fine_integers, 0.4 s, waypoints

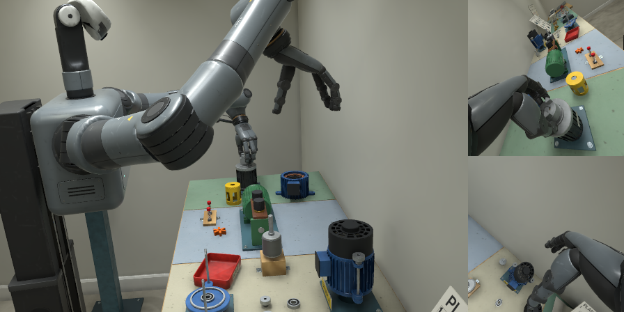R 541 -180 478, 0 0 -100, 100 0 0, 96, tips 17 -13 122, 29 106 123, 6 107 125, -18 107 121. L 527 567 138, -1 -6 -100, -27 96 -6, 48, tips 17 -15 123, 26 -79 124, 6 -79 124, -13 -41 63. Camera 260 -1090 668, 13 95 -30, 99 -15 -7
54143,-18038,47790,22216,22213,-8,9600,1685,-1269,12194,2906,10595,12350,560,10699,12462,-1797,10678,12109,52687,56710,13752,4300,-30938,941,4753,1682,-1477,12327,2645,-7874,12442,560,-7886,12446,-1327,-4124,6336

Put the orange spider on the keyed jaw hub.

54125,-18069,47800,22227,22205,-6,9600,1682,-1267,12195,2905,10593,12351,560,10697,12462,-1797,10676,12109,52714,56698,14454,4243,-30994,914,5349,1694,-1074,12327,2645,-8274,12442,560,-8286,12446,-1331,-4052,6639
